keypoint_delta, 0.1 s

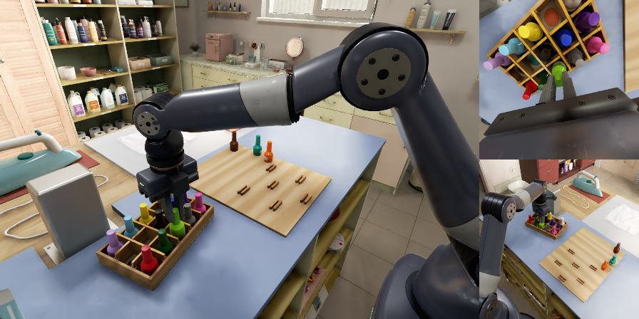R -132 394 433, 1 100 0, 68 -1 73, 15. Base. Camera 492, 1 51 86, 100 -2 0

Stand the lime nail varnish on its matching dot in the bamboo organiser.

R500518500510500512489500490 B500500500
